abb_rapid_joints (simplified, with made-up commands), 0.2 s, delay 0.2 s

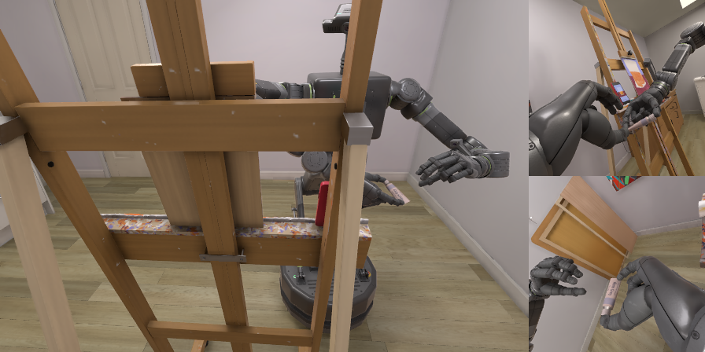R joints 111 38 -133 107 61 11 124, 471 -2 984, -28 91 -31, 94 19 -29, 48, tips 15 4 124, 15 89 125, 6 45 63, -10 43 56, -22 42 51. L joints 35 44 -32 102 131 -40 -50, 470 81 1018, 6 -86 -51, -43 44 -79, 32, tips 15 -23 124, 24 -70 125, 6 -70 125, -10 -40 66, -22 -39 60. Torso joints 281. Camera 1075 -351 1341, -90 1 -44, 3 100 -3
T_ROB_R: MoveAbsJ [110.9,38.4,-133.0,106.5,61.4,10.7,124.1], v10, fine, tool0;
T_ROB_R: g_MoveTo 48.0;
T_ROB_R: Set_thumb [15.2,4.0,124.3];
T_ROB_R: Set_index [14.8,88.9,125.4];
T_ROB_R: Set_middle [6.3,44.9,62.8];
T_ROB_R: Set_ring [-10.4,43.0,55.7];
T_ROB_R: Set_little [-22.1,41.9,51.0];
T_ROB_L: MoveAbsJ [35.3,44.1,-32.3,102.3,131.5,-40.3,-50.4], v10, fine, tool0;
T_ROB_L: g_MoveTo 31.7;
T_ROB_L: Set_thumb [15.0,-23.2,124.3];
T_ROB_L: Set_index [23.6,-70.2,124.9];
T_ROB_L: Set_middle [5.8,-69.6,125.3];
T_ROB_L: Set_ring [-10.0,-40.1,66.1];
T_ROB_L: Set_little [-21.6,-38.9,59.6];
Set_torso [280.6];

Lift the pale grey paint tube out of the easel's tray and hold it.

T_ROB_R: g_MoveTo 33.1;
T_ROB_R: Set_thumb [15.0,15.9,124.3];
T_ROB_R: Set_index [15.4,75.0,125.4];
T_ROB_R: Set_ring [-10.6,43.3,55.5];
T_ROB_R: Set_little [-21.6,41.7,51.2];
T_ROB_L: MoveAbsJ [33.3,42.4,-31.3,102.3,131.7,-39.6,-52.9], v40, fine, tool0;
T_ROB_L: g_MoveTo 29.7;
T_ROB_L: Set_thumb [15.0,-25.2,124.3];
T_ROB_L: Set_index [23.6,-71.2,124.9];
T_ROB_L: Set_middle [5.8,-68.6,125.3];
T_ROB_L: Set_ring [-10.1,-40.2,65.4];
T_ROB_L: Set_little [-21.4,-39.0,59.7];
